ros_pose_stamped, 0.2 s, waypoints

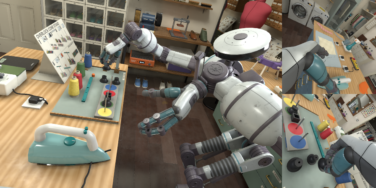R 798 -236 1000, 25 -19 -95, 75 66 6, 19, tips 21 36 153, 34 75 155, 8 75 154. L 603 433 1163, 89 -13 -43, -3 -97 22, 119, tips 21 14 152, 30 -130 154, 6 -130 154. Base. Camera 684 951 1523, -9 -85 -51, -98 0 18
right_pose: {position: {x: 0.7980, y: -0.2360, z: 0.9997}, orientation: {x: 0.412, y: 0.897, z: -0.036, w: 0.154}}
right_gripper: {position: 0.0185}
right_thumb: {thumb_x: 0.0209, thumb_y: 0.0361, thumb_z: 0.1532}
right_index: {index_x: 0.0339, index_y: 0.0747, index_z: 0.1547}
right_middle: {middle_x: 0.0085, middle_y: 0.0753, middle_z: 0.1540}
left_pose: {position: {x: 0.6028, y: 0.4334, z: 1.1633}, orientation: {x: 0.844, y: 0.045, z: 0.524, w: 0.105}}
left_gripper: {position: 0.1190}
left_thumb: {thumb_x: 0.0214, thumb_y: 0.0135, thumb_z: 0.1519}
left_index: {index_x: 0.0299, index_y: -0.1296, index_z: 0.1536}
left_middle: {middle_x: 0.0058, middle_y: -0.1301, middle_z: 0.1545}
base: {forward: 0.0000, left: 0.0000, turn_left: 0.000}

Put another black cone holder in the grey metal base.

right_pose: {position: {x: 0.7812, y: -0.1920, z: 1.0227}, orientation: {x: 0.412, y: 0.897, z: -0.037, w: 0.153}}
right_gripper: {position: 0.0040}
right_thumb: {thumb_x: 0.0229, thumb_y: 0.0531, thumb_z: 0.1482}
right_index: {index_x: 0.0319, index_y: 0.0647, index_z: 0.1517}
right_middle: {middle_x: 0.0082, middle_y: 0.0697, middle_z: 0.1516}
left_pose: {position: {x: 0.6032, y: 0.4335, z: 1.1629}, orientation: {x: 0.844, y: 0.044, z: 0.524, w: 0.106}}
base: {forward: -0.0001, left: 0.0001, turn_left: 0.000}
